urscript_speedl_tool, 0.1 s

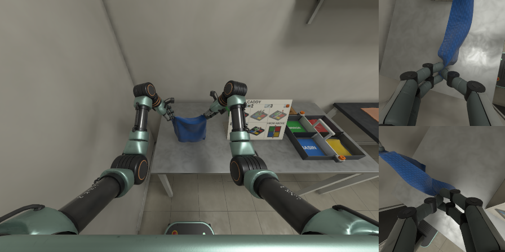R 104 507 520, -37 89 26, 80 17 57, 0, tips 0 -6 145, 12 4 147, -12 -4 144. L -105 521 530, 37 89 26, 17 21 -96, 0, tips 0 6 146, 12 -5 147, -12 -4 147. Base. Head 0 49. Camera 1595, 0 75 66, 100 0 0

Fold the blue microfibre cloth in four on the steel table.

speedl(in_tool([0.000, 0.000, 0.000, 0.00, 0.00, 0.00]), a=5) # right
rq_move(255) # right
set_thumb([0.000, 0.000, 0.000]) # right
set_index([0.000, 0.000, 0.000]) # right
set_middle([0.000, 0.000, 0.000]) # right
speedl(in_tool([0.000, 0.000, 0.000, 0.00, 0.00, 0.00]), a=5) # left
rq_move(255) # left
set_thumb([0.000, 0.000, 0.000]) # left
set_index([0.000, 0.000, 0.000]) # left
set_middle([0.000, 0.000, 0.000]) # left
set_base([0.000, 0.000, 0.00])
set_head([0.00, 0.00])
